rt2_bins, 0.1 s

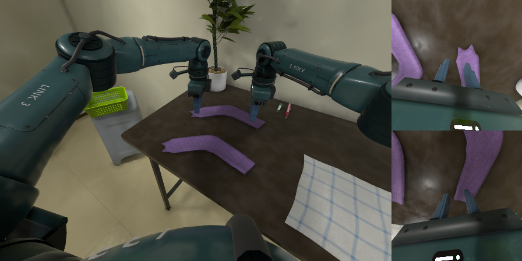R 611 -63 807, 0 0 -100, 100 3 0, 35. L 609 143 804, -1 -1 -100, 100 2 -1, 35. Base. Camera 110 21 1156, 71 19 -68, 26 -97 0

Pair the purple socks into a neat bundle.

0 128 128 128 128 128 128 175 128 127 128 128 130 127 173 128 128 128
